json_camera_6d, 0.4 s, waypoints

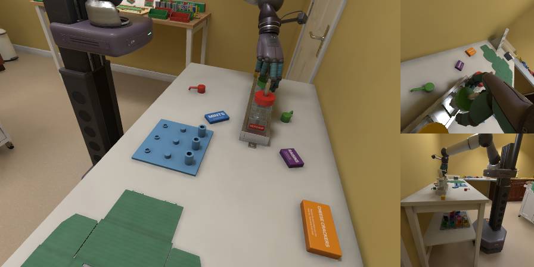R 214 -166 690, -7 76 64, 4 65 -76, 67, tips 15 5 124, 24 88 125, 6 87 125, -10 41 62, -21 39 58. Base. Camera 1289, 7 -77 -63
{"arm": {"position": [0.214, -0.166, 0.690], "rotation": [0.997, 0.032, 0.075, 0.037, 0.646, -0.763], "gripper": 0.067, "thumb": [0.015, 0.005, 0.124], "index": [0.024, 0.088, 0.125], "middle": [0.006, 0.087, 0.125], "ring": [-0.010, 0.041, 0.062], "little": [-0.021, 0.039, 0.058]}, "base": [0.000, 0.000, 0.000]}

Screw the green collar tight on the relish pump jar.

{"arm": {"position": [0.212, -0.166, 0.689], "rotation": [0.698, -0.414, 0.584, 0.712, 0.485, -0.508], "gripper": 0.066, "thumb": [0.015, 0.006, 0.124], "index": [0.023, 0.088, 0.126], "middle": [0.006, 0.087, 0.125], "ring": [-0.010, 0.040, 0.066], "little": [-0.021, 0.039, 0.059]}, "base": [0.000, 0.000, 0.000]}
